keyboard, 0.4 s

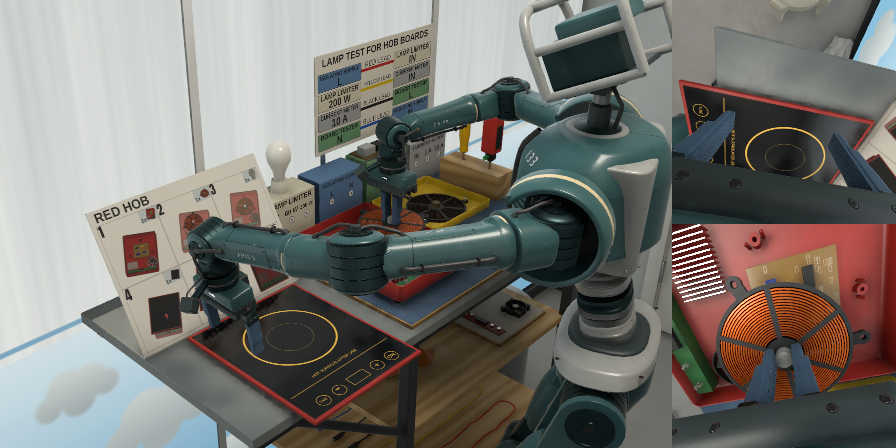R 127 879 1721, 2 100 0, -71 1 70, 19. L -181 864 1237, 12 98 13, -71 0 70, 110. Base. Camera 986, 0 46 89, 100 0 0

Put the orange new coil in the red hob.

R> a41 f19 s12 x19
